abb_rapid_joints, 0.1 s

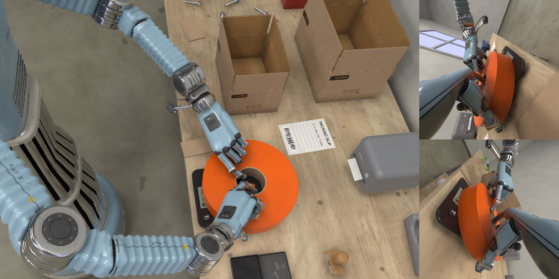R joints 51 68 -72 60 -12 37 47, 624 -339 708, 52 -14 -84, 38 92 8, 66, tips 16 27 126, 16 151 127, 7 69 81, -9 63 72, -20 61 63. L joints 62 17 -65 64 63 -23 -39, 616 -177 708, 54 2 -84, -16 98 -8, 66, tips 16 -28 127, 16 -151 127, 7 -69 81, -9 -63 72, -21 -61 62. Torso joints 492. Camera 405 -676 1693, 13 49 -86, 99 -14 7
T_ROB_R: MoveAbsJ [51.0,67.5,-72.4,59.9,-11.7,36.7,46.9], vmax, fine, tool0;
T_ROB_R: g_MoveTo 66.2;
T_ROB_R: Set_thumb [16.3,27.1,126.5];
T_ROB_R: Set_index [15.9,150.9,127.1];
T_ROB_R: Set_middle [7.0,68.7,81.2];
T_ROB_R: Set_ring [-9.4,63.5,71.9];
T_ROB_R: Set_little [-20.5,60.5,62.8];
T_ROB_L: MoveAbsJ [62.0,16.7,-64.8,64.0,62.7,-22.6,-39.2], vmax, fine, tool0;
T_ROB_L: g_MoveTo 65.8;
T_ROB_L: Set_thumb [16.4,-27.6,126.7];
T_ROB_L: Set_index [16.2,-150.8,127.5];
T_ROB_L: Set_middle [6.9,-68.9,81.4];
T_ROB_L: Set_ring [-9.2,-62.7,72.0];
T_ROB_L: Set_little [-20.8,-60.7,62.4];
Set_torso [492.5];

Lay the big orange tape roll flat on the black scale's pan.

T_ROB_R: MoveAbsJ [51.2,67.8,-72.5,60.4,-11.8,36.5,47.1], vmax, fine, tool0;
T_ROB_R: g_MoveTo 66.0;
T_ROB_R: Set_thumb [16.3,27.7,126.0];
T_ROB_R: Set_index [15.8,151.0,127.0];
T_ROB_R: Set_middle [7.0,68.5,80.7];
T_ROB_R: Set_ring [-9.4,63.6,71.2];
T_ROB_R: Set_little [-19.8,60.2,62.4];
T_ROB_L: MoveAbsJ [62.1,16.8,-64.7,64.3,62.6,-22.8,-39.0], vmax, fine, tool0;
T_ROB_L: g_MoveTo 65.4;
T_ROB_L: Set_thumb [16.3,-26.9,126.5];
T_ROB_L: Set_index [16.3,-150.9,127.3];
T_ROB_L: Set_middle [6.9,-68.7,80.8];
T_ROB_L: Set_ring [-9.3,-62.7,72.0];
T_ROB_L: Set_little [-20.3,-60.6,62.2];
